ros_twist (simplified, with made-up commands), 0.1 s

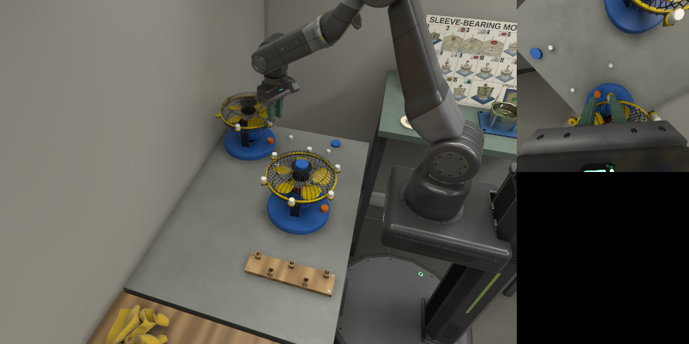R 555 -160 175, 0 0 -100, 50 87 0, 24. Base. Camera 287 779 862, 24 -68 -69, -95 -31 -2

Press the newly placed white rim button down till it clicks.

twist: {linear: {x: -0.002, y: 0.000, z: -0.030}, angular: {x: 0.00, y: 0.00, z: 0.00}}
gripper: {position: 0.024}
cmd_vel: {linear: {x: 0.000, y: 0.000}, angular: {z: 0.00}}
